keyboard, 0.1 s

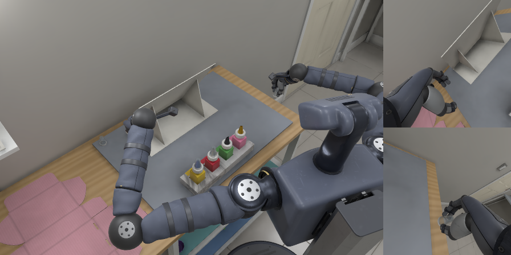R 410 1005 1145, 0 100 0, -15 0 99, 17, tips 14 30 124, 23 62 125, 6 62 125, -10 43 56, -22 42 50. L -168 872 747, 0 100 0, 44 0 -90, 48, tips 15 -15 125, 24 -78 126, 6 -78 125, -10 -41 66, -21 -39 59. Base. Camera 1985, 0 74 67, 100 -1 0

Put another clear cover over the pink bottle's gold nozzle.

R> a12 r7 s17 x15 L> x1
